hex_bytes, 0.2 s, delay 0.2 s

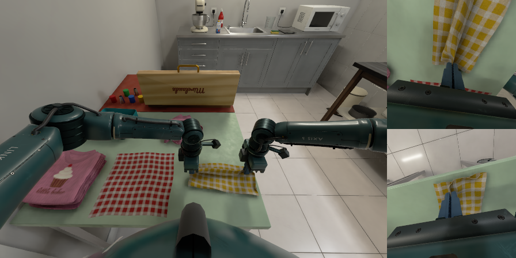R 205 513 314, 0 100 0, -1 0 -100, 2. L -6 514 317, 0 100 0, -1 0 -100, 2. Base. Head 0 43. Camera 1349, 0 68 73, 100 0 0

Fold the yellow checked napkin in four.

82087473B800800800F437EF871731800800800F49800800800800800
